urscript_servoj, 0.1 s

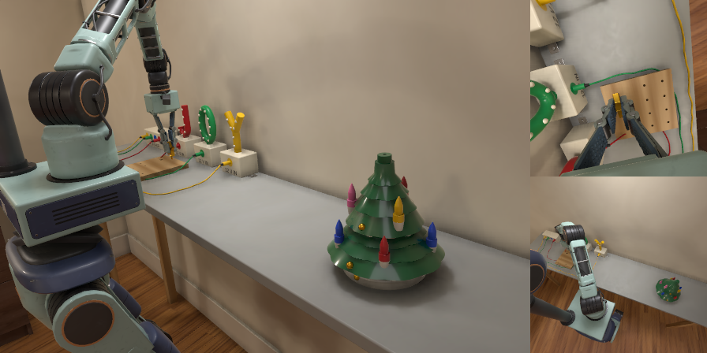R joints -35 50 22 81 -21 53 -28, 421 437 81, 1 0 -100, -100 -1 -1, 12. Torso joints 381. Base. Camera -198 -901 438, 57 75 -32, 78 -62 -8
servoj([-0.6046, 0.8704, 0.3818, 1.4071, -0.3751, 0.9314, -0.4922])
rq_move(234)
set_torso([0.381])
set_base([0.000, 0.000, 0.0000])

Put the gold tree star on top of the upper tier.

servoj([-0.5230, 0.7534, 0.4028, 1.5390, -0.3522, 0.9217, -0.5363])
rq_move(241)
set_base([0.000, 0.000, -0.0001])
